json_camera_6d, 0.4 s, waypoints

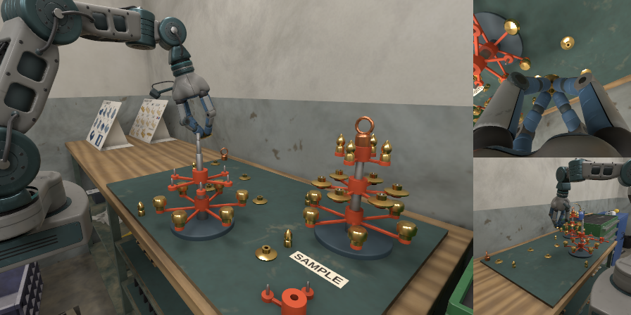R -96 -82 745, 28 91 31, 64 -42 65, 12, tips 0 -16 157, 15 0 157, 0 14 157, -16 0 157. Base. Camera 339, -1 -96 -26
{"arm": {"position": [-0.096, -0.082, 0.745], "rotation": [-0.718, -0.011, 0.696, 0.636, -0.416, 0.649], "gripper": 0.012, "thumb": [0.000, -0.016, 0.157], "index": [0.015, 0.000, 0.157], "middle": [0.000, 0.014, 0.157], "ring": [-0.016, 0.000, 0.157]}, "base": [0.000, 0.000, 0.000]}

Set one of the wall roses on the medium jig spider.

{"arm": {"position": [-0.151, -0.028, 0.626], "rotation": [-0.699, -0.173, 0.694, 0.714, -0.217, 0.665], "gripper": 0.000, "thumb": [0.000, -0.009, 0.154], "index": [0.004, -0.001, 0.151], "middle": [0.000, 0.003, 0.152], "ring": [-0.006, -0.001, 0.152]}, "base": [0.000, 0.000, 0.000]}
